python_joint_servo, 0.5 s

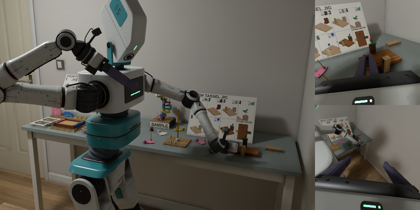R joints 81 137 -16 141 -14 68 -14, 217 -214 1269, 61 52 -60, 66 -75 3, 128. L joints 72 23 -120 64 -150 99 137, 577 435 844, 30 92 -27, 95 -31 0, 10. Torso joints 384. Base. Camera 651 -1123 1435, -32 92 -24, 94 34 1
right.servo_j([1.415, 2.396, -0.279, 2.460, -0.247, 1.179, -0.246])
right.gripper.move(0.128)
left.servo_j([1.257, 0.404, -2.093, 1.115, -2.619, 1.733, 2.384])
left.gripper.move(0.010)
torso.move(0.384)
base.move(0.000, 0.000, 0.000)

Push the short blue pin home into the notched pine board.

right.servo_j([1.412, 2.396, -0.277, 2.460, -0.248, 1.177, -0.245])
left.servo_j([1.249, 0.399, -2.093, 1.099, -2.620, 1.724, 2.383])
left.gripper.move(0.000)
